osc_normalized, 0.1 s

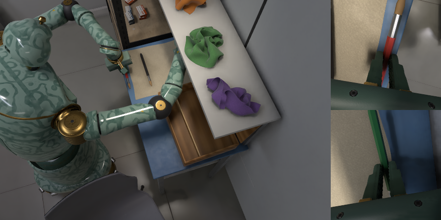R 739 -232 52, 28 13 -95, 88 -43 20, 12. L 485 -65 16, 15 -8 -98, -88 44 -17, 12. Base. Camera 156 -701 1144, 27 29 -92, 73 -68 0

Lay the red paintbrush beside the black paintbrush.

[0.000, 0.000, 0.000, 0.000, 0.000, 0.000, 0.88, 0.004, -0.002, 0.020, 0.000, 0.000, 0.000, 0.90, 0.000, 0.000, 0.000]
